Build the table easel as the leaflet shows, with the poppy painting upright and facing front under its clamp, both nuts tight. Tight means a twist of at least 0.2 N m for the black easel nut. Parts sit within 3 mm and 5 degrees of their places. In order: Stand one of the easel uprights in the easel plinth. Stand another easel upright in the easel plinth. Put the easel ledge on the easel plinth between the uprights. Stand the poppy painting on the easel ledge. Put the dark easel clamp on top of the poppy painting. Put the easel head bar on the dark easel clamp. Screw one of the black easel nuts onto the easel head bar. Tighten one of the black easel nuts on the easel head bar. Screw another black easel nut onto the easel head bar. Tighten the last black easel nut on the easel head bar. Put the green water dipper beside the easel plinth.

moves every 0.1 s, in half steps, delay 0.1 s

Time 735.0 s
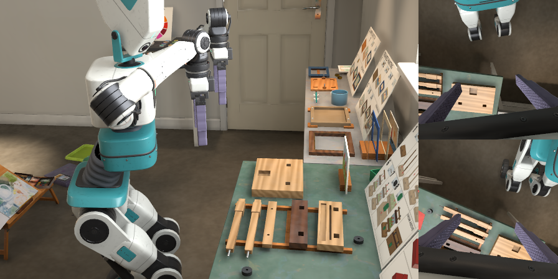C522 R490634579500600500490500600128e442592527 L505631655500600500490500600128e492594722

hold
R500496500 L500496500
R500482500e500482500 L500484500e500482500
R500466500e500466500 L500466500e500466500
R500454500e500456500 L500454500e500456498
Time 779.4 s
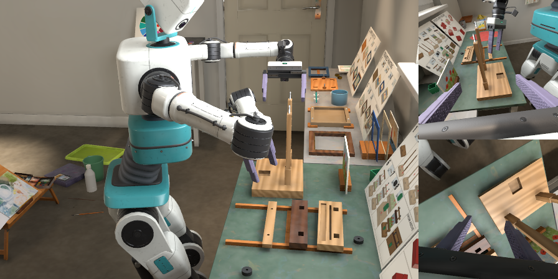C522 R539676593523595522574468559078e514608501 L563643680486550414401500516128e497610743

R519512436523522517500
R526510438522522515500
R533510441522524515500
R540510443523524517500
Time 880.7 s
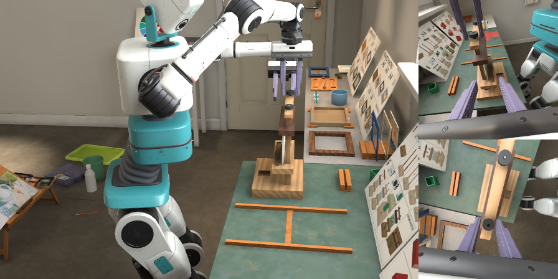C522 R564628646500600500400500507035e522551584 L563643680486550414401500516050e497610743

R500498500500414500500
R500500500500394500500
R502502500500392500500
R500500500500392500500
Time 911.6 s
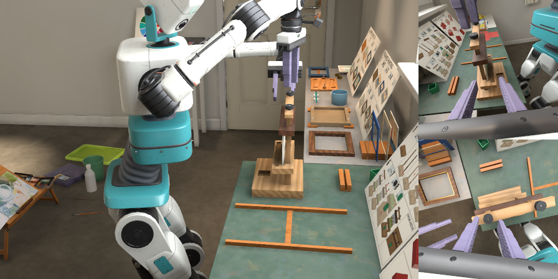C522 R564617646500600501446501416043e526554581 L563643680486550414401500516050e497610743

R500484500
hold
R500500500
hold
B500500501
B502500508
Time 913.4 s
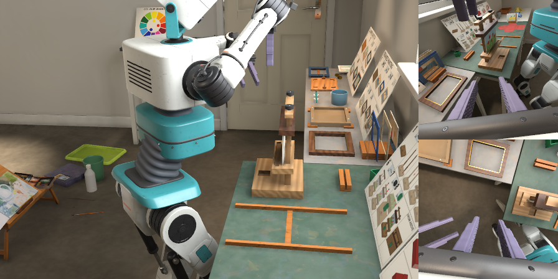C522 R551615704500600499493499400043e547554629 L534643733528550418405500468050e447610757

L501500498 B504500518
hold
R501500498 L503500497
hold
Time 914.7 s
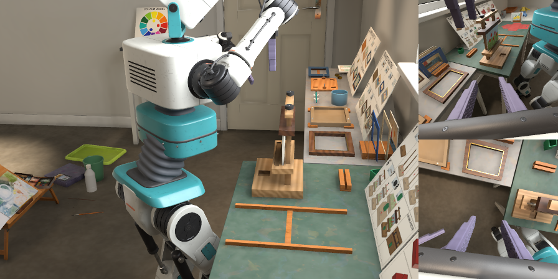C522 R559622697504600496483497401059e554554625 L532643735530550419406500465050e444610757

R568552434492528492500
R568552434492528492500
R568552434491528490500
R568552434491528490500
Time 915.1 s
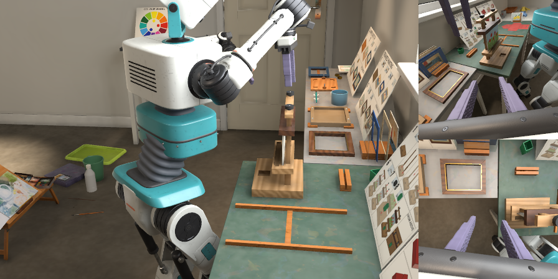C522 R574634683509599489462494408059e561555616 L532643735530550419406500465050e444610757

R568552432491528490500e531520468
R568552434493528489500e535528467
R568552434494528491500e539536466
R568552432492528492500e539544468
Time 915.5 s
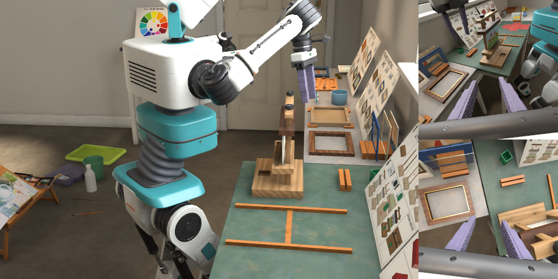C522 R589645668513598482443492418059e569561608 L532643735530550419406500465050e444610757

R568552432491528490500e538548468
R568552434491528490500e534552469
R566550434491528490500e528548473
R566552434491528490500e524550473
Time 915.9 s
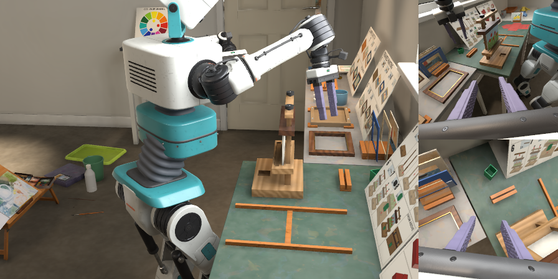C522 R604657653514595473426492433059e576571602 L532643735530550419406500465050e444610757

R566552434493528489500e520542479
R566552434493528489500e517544477
R566550434493528489500e518552479
R566552433491528490500
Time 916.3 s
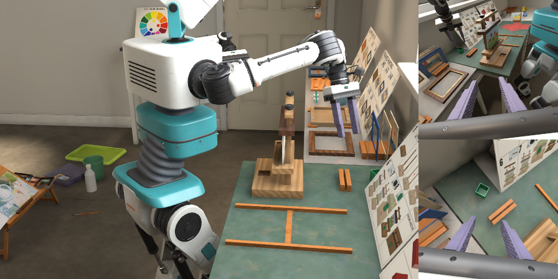C522 R618668638514592465413495451059e580582597 L532643735530550419406500465050e444610757

R566552434491526490500
R563548437494524491500e509552496
R558544443494522491500
R546536454494518493500
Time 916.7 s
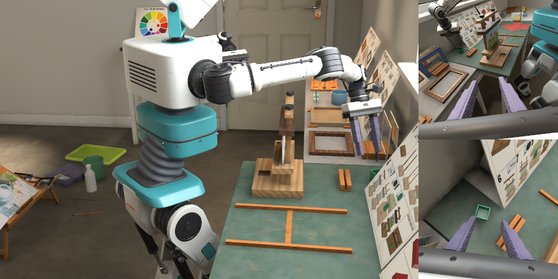C522 R632679624512589457405498469059e582593597 L532643735530550419406500465050e444609757

R532524470497512495500
R515512486
hold
hold
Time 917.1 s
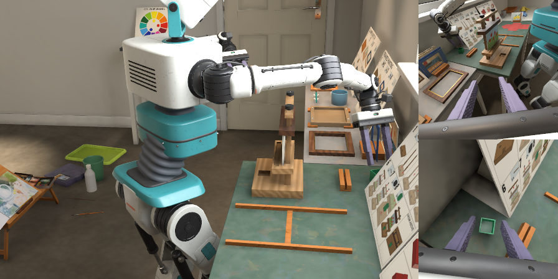C522 R636682620511588455403499475059e582597598 L532643735530550419406500465050e444609757

R500498502500500498500
hold
R500500500
R500504500
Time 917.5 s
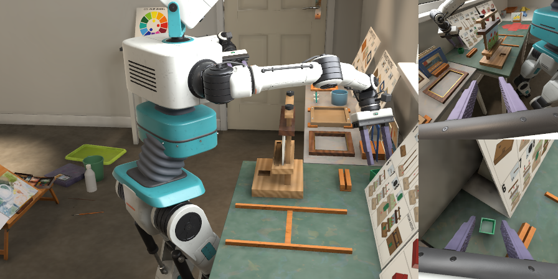C522 R636682620512588454403500475059e582596598 L532643735530550419406500465050e444609757

R500516500
R498530500
R498540500
R500544500
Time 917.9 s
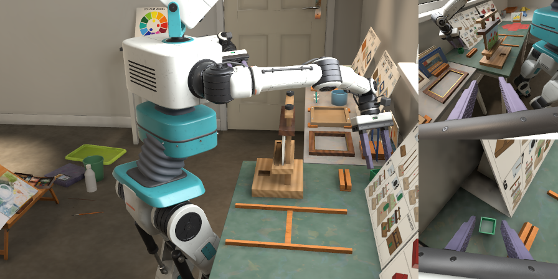C522 R636688620512588454403500475059e582600599 L532643735530550419406500465050e444609757

R500540500
R500532500
R500518500
R500506500
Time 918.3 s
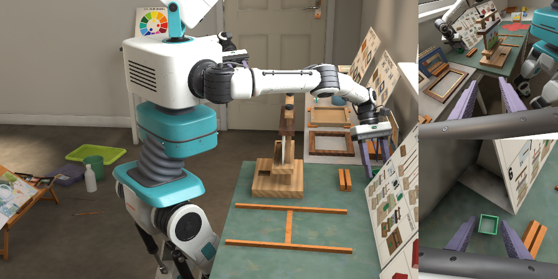C522 R636695620512588454403500475059e581604601 L532643735530550419406500465050e444609757

hold
R500500500500500500460
R500500500500500500460
R500500500500500500460
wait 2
R500498500500500500460
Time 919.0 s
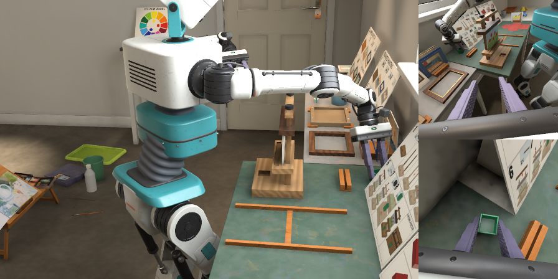C522 R636695620512588454403500475039e581604601 L532643735530550419406500465050e444609757

R500496500
R500482500
R500464500
R500450500
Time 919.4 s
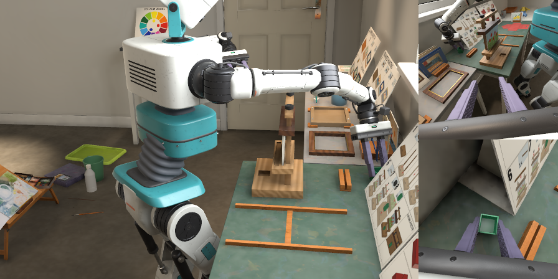C522 R636691620512588455403500475039e582602600 L532643735530550419406500465050e444609757

R500444500
R500452500
R500464500
R500480498
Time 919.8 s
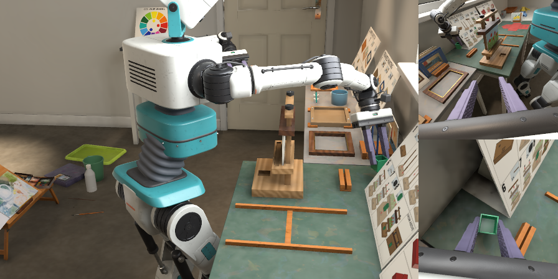C522 R636681620512588455403500475039e582596597 L532643735530550419406500465050e444609757

hold
hold
R488486511500492500500
R473470525500484500500
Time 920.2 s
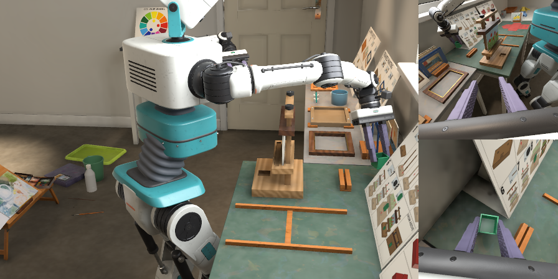C522 R635679621513588455404500472039e582594596 L532643735530550419406500465050e444609757

R458452537500476500500
R448440548500468502500
R443434553500464502500
R441432553500464502500e489446498
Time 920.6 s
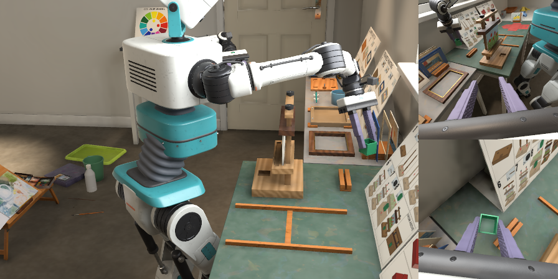C522 R624667631523588459413501451039e581584592 L532643735530550419406500465050e444609757

R439432556499464502500e486450503
R438432556498464500500e487458507
R438434556500464500500e486458510
R438434556500464502500
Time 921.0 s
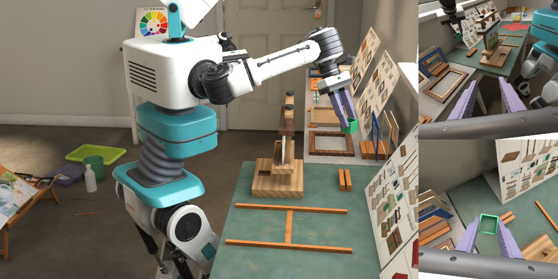C522 R611652643534588467430501429039e579573593 L532643735530550419406500465050e444610757

R435436555499462502500
R433438553498462500500
R428440552500464500500
R424442549500464502500
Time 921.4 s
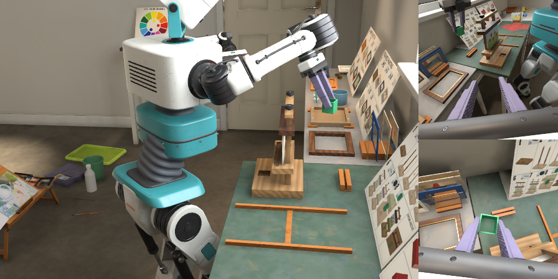C522 R596638655542588478453500412039e575565596 L532643735530550419406500465050e444610757

R421446548500464502500
R419448547500464500500
R417452547500462500500
R414454544500462500500e471466524
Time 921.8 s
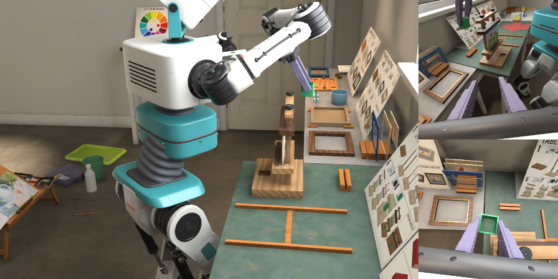C522 R578626666546588490480500402039e570558601 L532643735530550419406500465050e444610757

R411456542500464502500e469466524
R409460541500464502500
R407462539500462500500
R407462539500462500500
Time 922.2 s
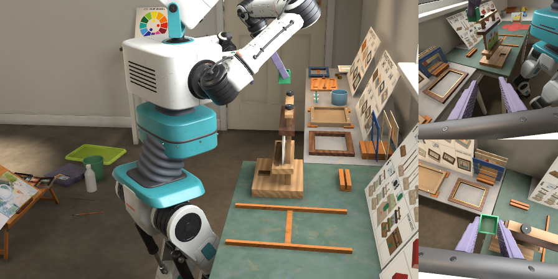C522 R558617675547588504508500400039e563552607 L532643735530550419406500465050e444610757

R408462537500466502500
R416464535500468502500
R435474528500474500500
R455482519500482500500
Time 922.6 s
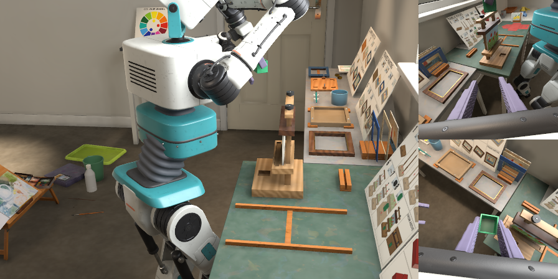C522 R540610682545588515531500405039e556548613 L532643735530550419406500465050e444610757

R478492510
hold
R500500500
hold
B500500499
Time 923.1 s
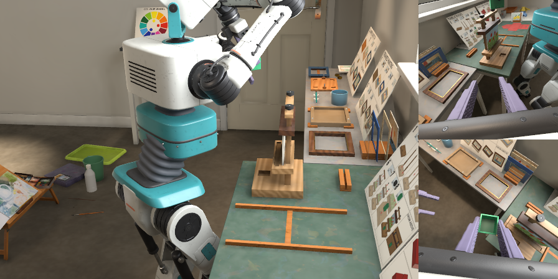C522 R537608683544588517535500406039e555547614 L532643735530550419406500465050e444610757

B498500492
B496500479
R501500498 L501500498 B493500465
B490500452
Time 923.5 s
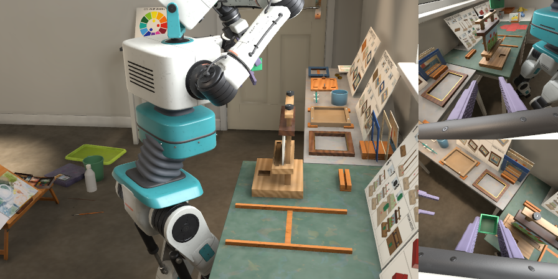C522 R539608678545588514529500404039e553547607 L537643730525550417404500471050e451610757

L501500498 B487501441
R500500498 B486501434
B485501430
L502500500 B485501429
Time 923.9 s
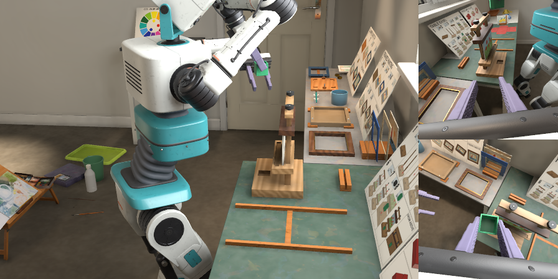C522 R543609658547588505510500401039e543547586 L551643710509550414400500490050e471610753

B486501431
B487501436
B489501444
B491500456
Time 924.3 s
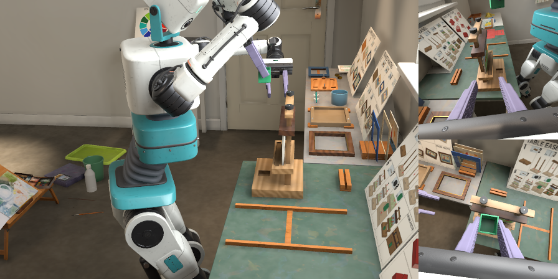C522 R543609638547588496490500400039e529547568 L561643687492550414400500510050e491610746

L499500502 B494500469
B497500484
R499500504 L499500504
hold
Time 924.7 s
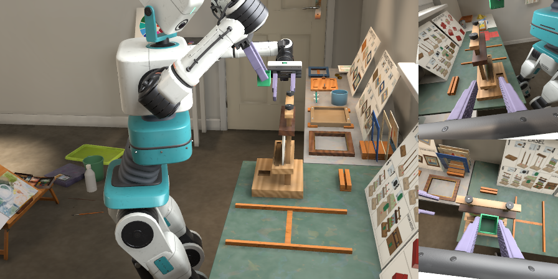C522 R542609632547588493484500401039e524547563 L563643680487550415401500516050e497610743

hold
hold
hold
hold
